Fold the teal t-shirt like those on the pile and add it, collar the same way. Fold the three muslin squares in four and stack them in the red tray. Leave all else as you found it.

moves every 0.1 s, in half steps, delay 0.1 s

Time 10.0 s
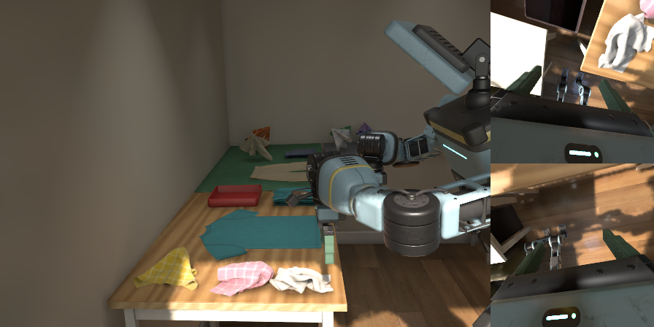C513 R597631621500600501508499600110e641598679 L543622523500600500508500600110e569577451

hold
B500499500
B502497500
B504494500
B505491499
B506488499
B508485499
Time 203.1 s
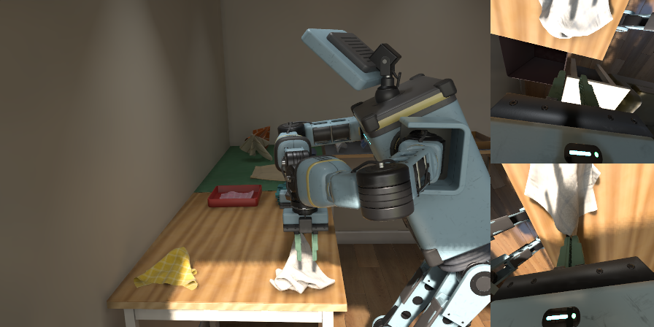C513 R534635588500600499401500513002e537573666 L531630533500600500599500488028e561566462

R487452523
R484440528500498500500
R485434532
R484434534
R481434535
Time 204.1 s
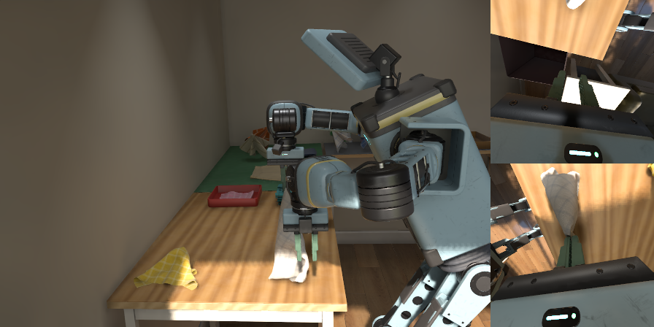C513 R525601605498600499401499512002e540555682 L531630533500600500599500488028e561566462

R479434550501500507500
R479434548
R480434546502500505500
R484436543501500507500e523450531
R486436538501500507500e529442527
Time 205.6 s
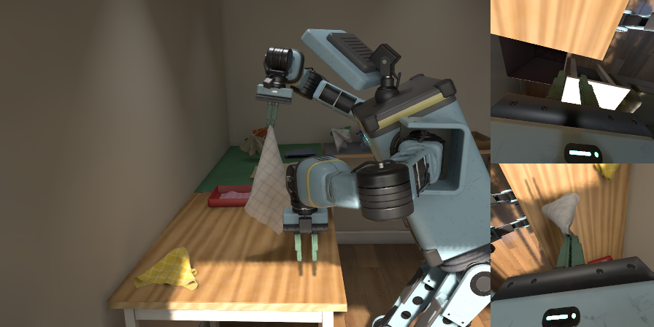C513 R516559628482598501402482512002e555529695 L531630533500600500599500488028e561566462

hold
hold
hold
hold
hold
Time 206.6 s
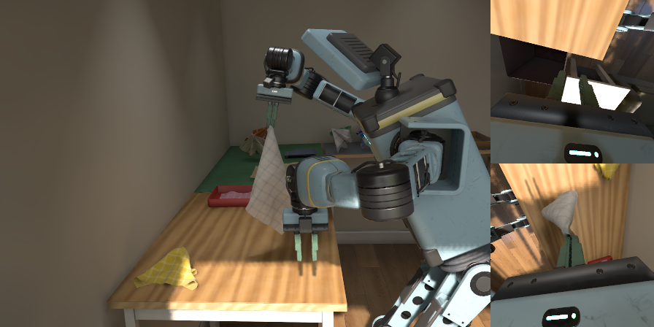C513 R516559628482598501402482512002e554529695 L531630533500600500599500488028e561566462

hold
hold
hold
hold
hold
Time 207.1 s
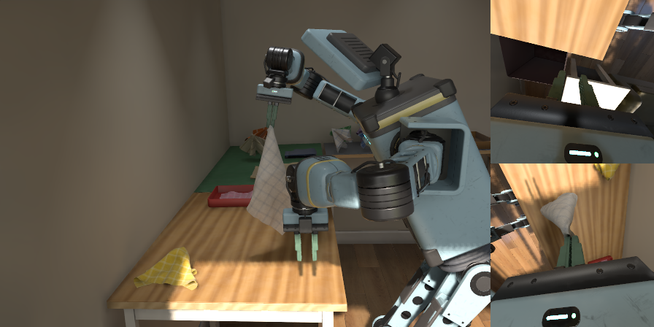C513 R516559628482598501402482512002e554529695 L531630533500600500599500488028e561566462

hold
hold
hold
hold
hold
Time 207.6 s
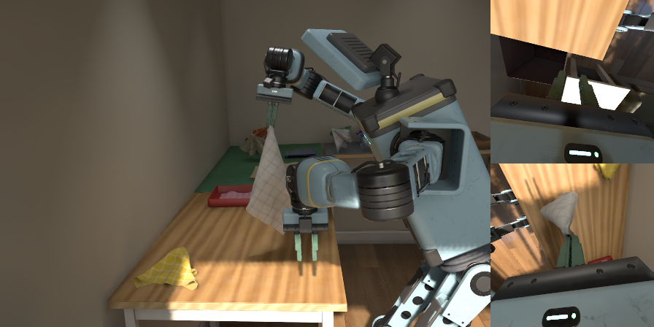C513 R516559628482598501402482512002e554529695 L531630533500600500599500488028e561566462

hold
hold
hold
hold
hold
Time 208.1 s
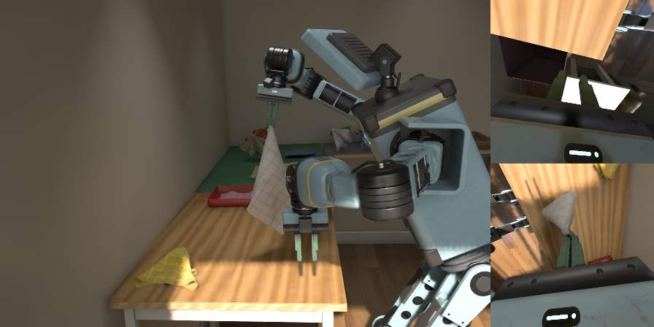C513 R516559628482598501402482512002e554529695 L531630533500600500599500488028e561566462

hold
hold
hold
hold
hold
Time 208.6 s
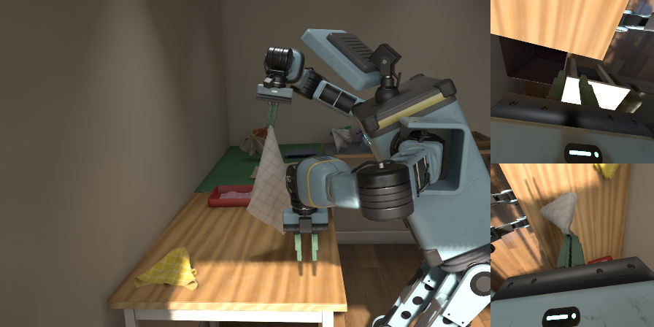C513 R516559628482598501402482512002e554529695 L531630533500600500599500488028e561566462

hold
hold
hold
hold
hold
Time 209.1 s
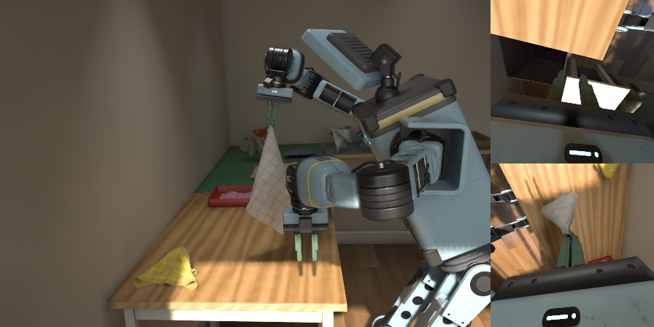C513 R516559628482598501402482512002e554529695 L531630533500600500599500488028e561566462

hold
R497500501498506499500 L498500504504500500500
R496500503498516499500 L494500508511498501500
R494502504496524500500 L492500512515496501500
R494500504496530500500 L490500515520494501503
R493502506494534499500 L491498520522492500500
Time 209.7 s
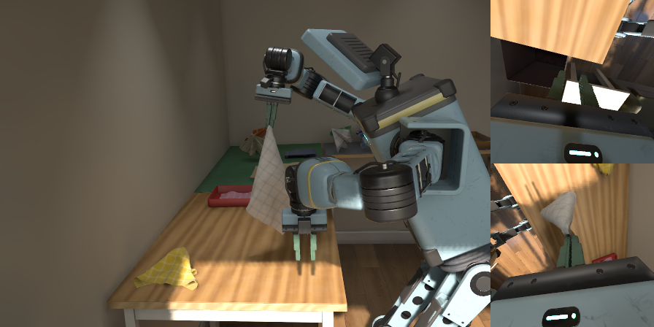C513 R515560629482598501405483526002e555529695 L530630535500600508599501490028e563567461

R493502506494534499500 L490498522524492500500
R491502505494534499500 L490500522522494500500
R492502503494534499500 L491500520522494500500
R494502504494534499500e504492500 L490500522522494500500
R493500506495534497500 L490500522521494501500
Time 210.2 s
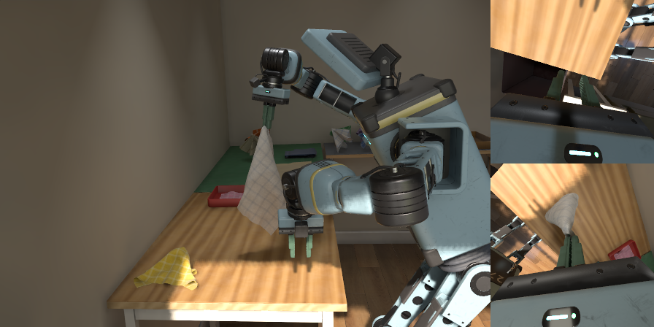C513 R513560630483599501418486556002e555528695 L527630541500596530600501497031e567568459

R493500506494534499500 L491498523523492502500
R494502504494534499500 L491500523524492500500
R494502504496534500500 L491500524522494500500
R491502505496534500500 L491500524522494500503
R491502505494532499500 L491500524521494501500
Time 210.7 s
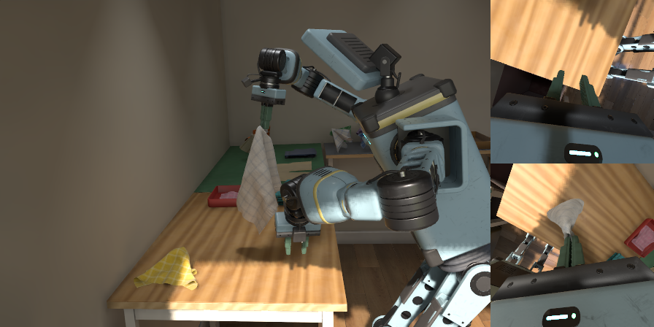C513 R511560631484599501441489580002e556528695 L525630547497587549600502503031e570570457

R493502506494532499500e504492500 L492498525521494501500
R494502504495534497500 L492498525522492500500
R494500504494534499500 L492500525522492500500
R492502503494534499500 L492500527521494501500
R491502505494534499500 L493500528521494501500
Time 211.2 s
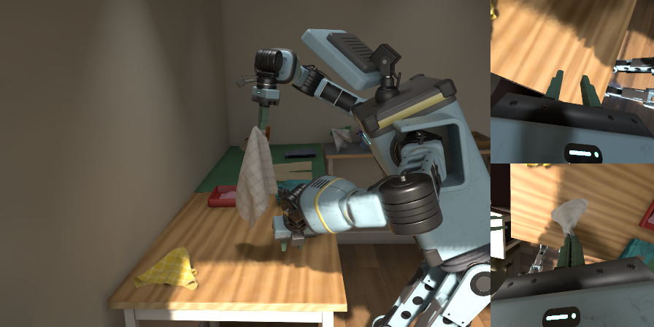C513 R509561632485599501468495595002e556527696 L522630554493575566599500510034e571572457

R491502505494534499500 L493500528521494503500
R493502506496534498500 L493500528521494503500
R493502506496534498500 L493498530520494505500
R492502503496534500500e504492497 L493498530520494505503
R492502503496534500500 L494498531520494505500e488506507
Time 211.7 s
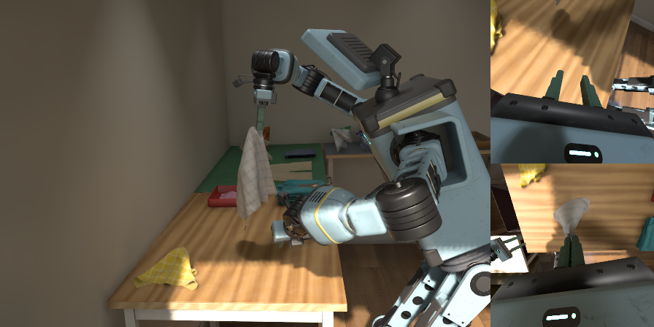C513 R507562634486599501501499600002e556526695 L520630562487561578599501516034e570575458

R494500504496534498500 L494500531518492504500
R491500505494534499500 L493500532518492504500
R491502505494534499500 L495500533520494505500
R491504505496534498500 L493498532520494505500
R492502503496534498500 L494498535520494505500
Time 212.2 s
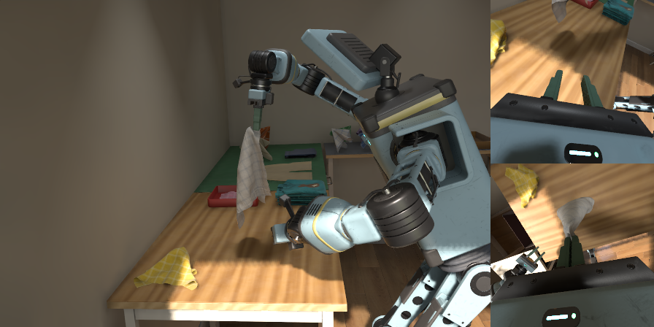C513 R505562635487599501532503595002e556525694 L519629571480545587598502522037e566579460

R492500503496534500500 L494498535520494505500
R493500506496534500500e504492500 L496500536520494505503
R493502506496534500500e504492497 L495500538520494505500
R492502503494534499500e501496498 L495498538517494506500
R492502503495534497500 L495500538518494504500
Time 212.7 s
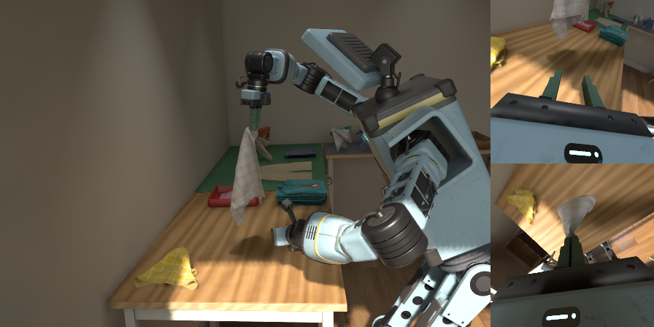C513 R502563636488599501561507579002e557524694 L518629581473528592596501528040e566593464

R491500505496532498500 L495496538520494505500
R491504505496530498500 L496502536518494504500
R494500504496528500500 L496498531515494505500
R495500502497520501500 L498498523512496503500
R497500501498514499500 L499500515508498502500
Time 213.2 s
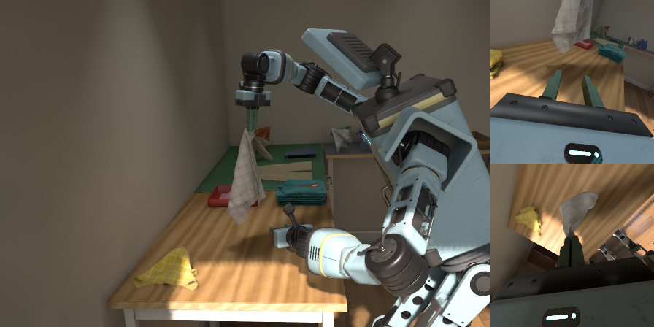C513 R500563637489599500581509558002e557524693 L516629590467512594594500533040e570611471

L500500509
R500500500500502500500
hold
hold
R500500500
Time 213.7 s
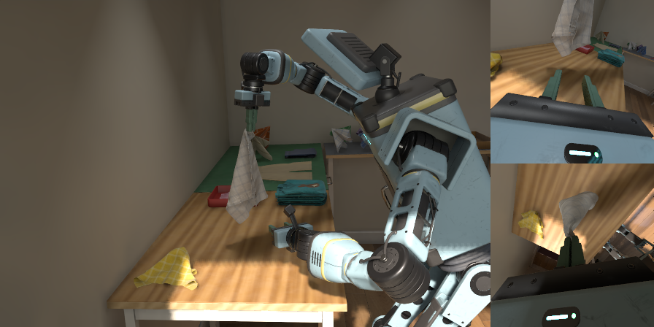C513 R500563637489599500583509554002e557524693 L516629592467509594594500533040e571613473

hold
hold
hold
hold
hold
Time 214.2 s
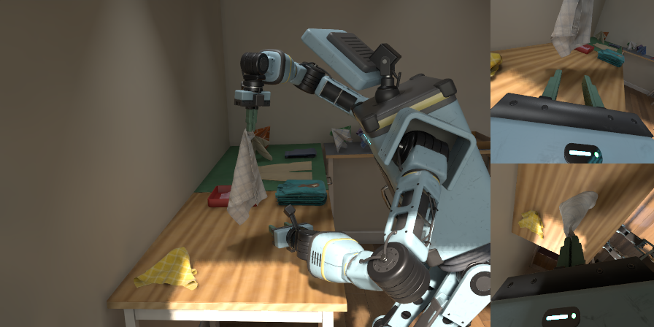C513 R500563637489599500583509554002e557524693 L516629592467509594594500533040e571612473

hold
hold
hold
hold
hold
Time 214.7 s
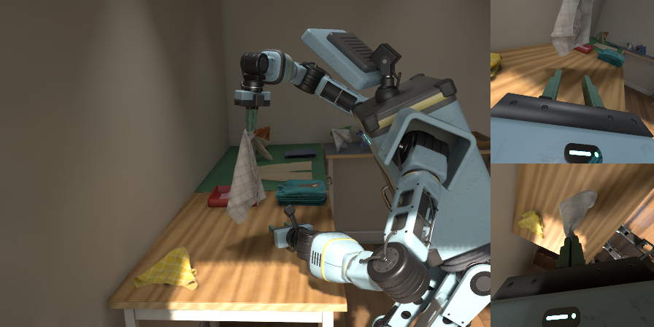C513 R500563637489599500583509554002e557524693 L516629592467509594594500533040e571612473

hold
hold
hold
hold
L499498502
L492486512
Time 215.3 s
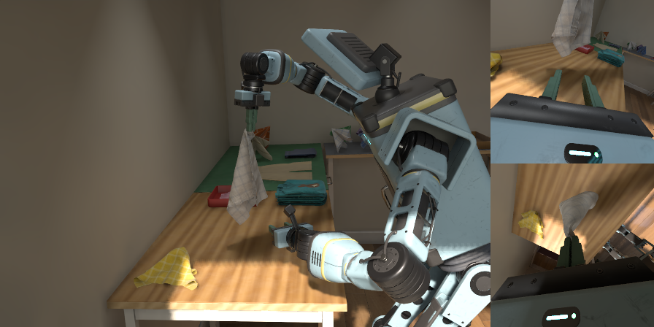C513 R500563637489599500583509554002e557524693 L516629592467509594594500533040e571612473

L485472522498504499500
L477462529496506498500
L473458534495506497500
L473458538494508499497
L471458542494510499500
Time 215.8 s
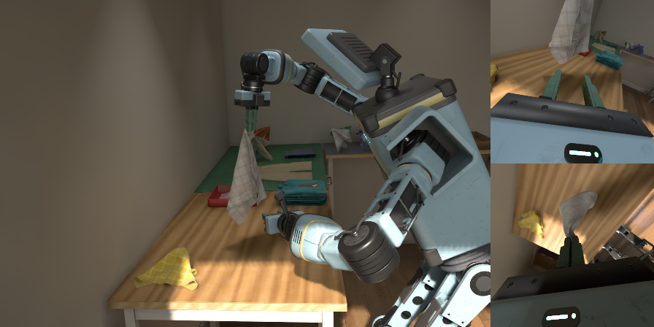C513 R500563637489599500583509554002e557524693 L511619601472513595596500528040e552598476

L471462546495510497500
L473470547495510497500
L478482547494510499500
L480492546494508499500
L482498542496506500496
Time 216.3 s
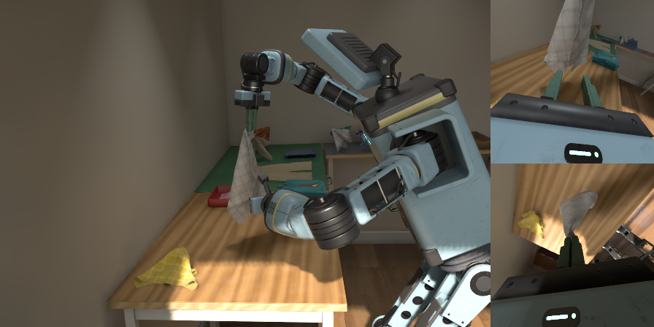C513 R500563637489599500583509554002e557524693 L504612613481518596598500519037e537586488

L485500537496506500500
L487500532496506498500
L491500523
L496500513
hold
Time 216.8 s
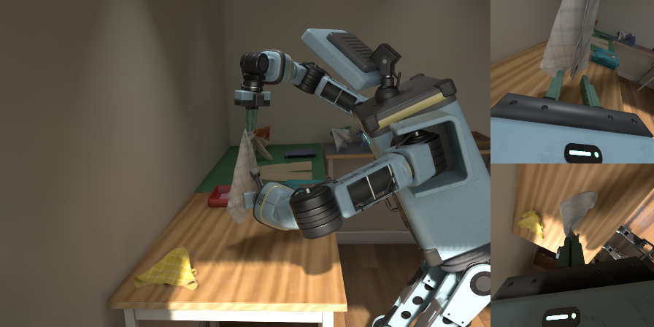C513 R500563637489599500583509554002e557524693 L501612621485521597599499516033e533585495

L499500502
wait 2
L499502511500500500497
L500504522500502500491
L499508530
L497508534500500500493
